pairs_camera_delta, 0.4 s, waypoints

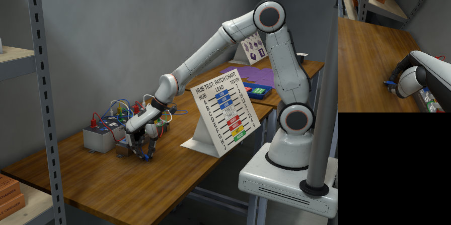R -101 161 1425, 7 93 36, -99 11 -10, 4, tips 21 41 178, 29 69 174, 9 62 105, -14 58 93, -30 55 84. Base. Camera 1560, 1 -93 -36

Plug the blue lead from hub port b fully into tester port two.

position x=+2 y=+3 z=+2 rotation rx=+0.4 ry=+0.7 rz=-1.8 grip=-1 thumb thumb_x=+0 thumb_y=+4 thumb_z=-2 index index_x=+1 index_y=+5 index_z=+2 middle middle_x=+0 middle_y=+0 middle_z=+0 ring ring_x=+0 ring_y=+0 ring_z=+0 little little_x=+0 little_y=+0 little_z=+0 | base forward=+0 left=+0 turn_left=+0.0
